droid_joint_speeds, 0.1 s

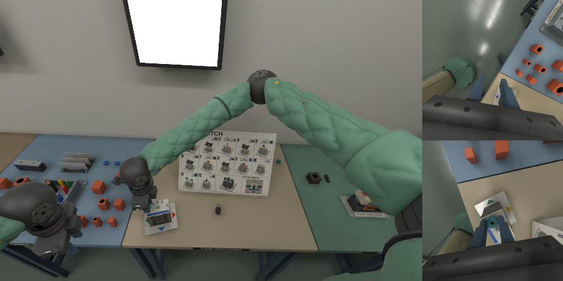R joints 85 28 -107 109 -102 73 -143, 666 8 1002, 0 0 -100, 73 -68 0, 25. L joints 98 53 -112 121 -95 74 -51, 648 222 1101, 0 0 -100, 87 -50 0, 33. Torso joints 874. Base. Camera 274 112 1681, 49 -54 -69, -70 -71 5

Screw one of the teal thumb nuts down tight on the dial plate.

[-0.03, 0.00, -0.02, -0.03, -0.03, -0.02, -0.02, 0.83, 0.00, 0.00, 0.00, 0.00, 0.00, 0.00, 0.00, 0.70, 0.000, 0.000, 0.000, 0.00]
